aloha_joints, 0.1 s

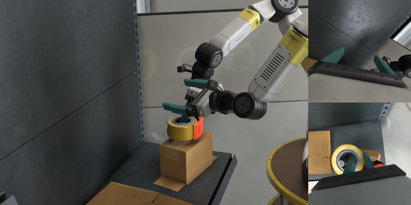R joints 17 30 53 110 123 -49 60, 597 16 208, 35 3 -94, 11 -99 1, 28. L joints 24 -3 -5 145 120 60 46, 555 208 373, 93 -36 -7, -31 -86 40, 110. Camera 141 1393 813, 36 -86 -35, -93 -37 -5
[0.412, -0.044, -0.089, 2.538, 2.100, 1.054, 0.808, 1.00, 0.293, 0.527, 0.926, 1.928, 2.148, -0.859, 1.041, 0.26]

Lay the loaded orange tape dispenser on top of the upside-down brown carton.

[0.412, -0.044, -0.089, 2.538, 2.100, 1.054, 0.808, 1.00, 0.288, 0.527, 0.928, 1.927, 2.159, -0.870, 1.049, 0.01]
